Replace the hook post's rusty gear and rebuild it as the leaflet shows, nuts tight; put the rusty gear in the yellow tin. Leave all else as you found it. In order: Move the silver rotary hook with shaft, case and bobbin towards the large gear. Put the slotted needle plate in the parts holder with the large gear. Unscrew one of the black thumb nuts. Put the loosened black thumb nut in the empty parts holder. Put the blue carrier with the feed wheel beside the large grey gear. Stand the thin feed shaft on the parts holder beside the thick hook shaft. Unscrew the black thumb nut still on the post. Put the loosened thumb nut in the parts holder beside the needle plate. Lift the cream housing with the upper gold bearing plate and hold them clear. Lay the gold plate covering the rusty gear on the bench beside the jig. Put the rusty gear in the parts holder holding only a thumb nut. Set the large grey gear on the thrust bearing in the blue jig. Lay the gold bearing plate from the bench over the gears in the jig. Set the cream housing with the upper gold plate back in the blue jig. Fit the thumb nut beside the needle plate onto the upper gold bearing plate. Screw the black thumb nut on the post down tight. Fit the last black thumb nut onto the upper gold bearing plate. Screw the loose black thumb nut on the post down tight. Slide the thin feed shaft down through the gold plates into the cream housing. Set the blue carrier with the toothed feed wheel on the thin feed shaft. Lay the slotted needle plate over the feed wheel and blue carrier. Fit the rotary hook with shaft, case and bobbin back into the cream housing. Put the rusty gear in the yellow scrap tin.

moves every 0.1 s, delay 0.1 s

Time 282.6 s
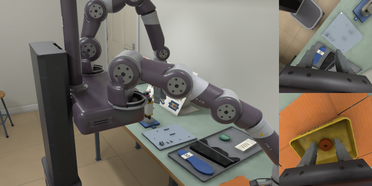C522 R617680423501600501484500599050e565577433 L524619538500600499551501586055e492500535

R499464500
R496453501
R488447501
R476449501
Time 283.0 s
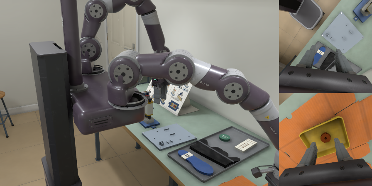C522 R616663423502600500484500599050e567556432 L524619538500600499551501586055e492500535

R463455502
R454464502
R451469502
R454472502
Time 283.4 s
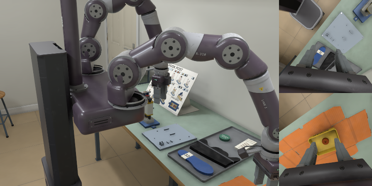C522 R599647423502600500484500599050e561531431 L524619538500600499551501586055e492500535

R464478502
R476485502
R487493501
hold
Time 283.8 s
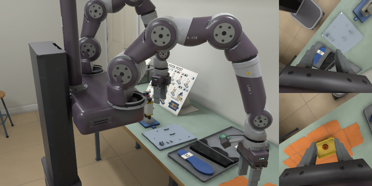C522 R588641424501600500484500599050e556522431 L524619539500600499551501586055e492501535

R498499500
hold
hold
hold
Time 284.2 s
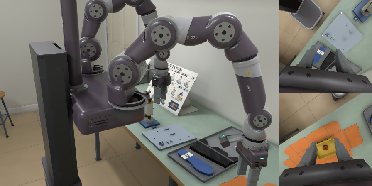C522 R588641424501600500484500599050e556522431 L524619538500600499551501586055e492500535

hold
hold
hold
hold
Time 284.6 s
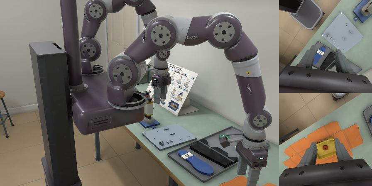C522 R588641424501600500484500599050e556522431 L524619538500600499551501586055e492501535

hold
hold
hold
hold
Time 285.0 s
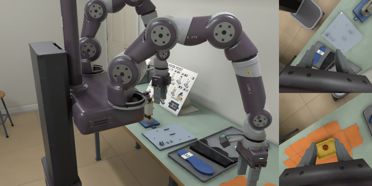C522 R588641424501600500484500599050e556522431 L524619538500600499551501586055e492501535

done
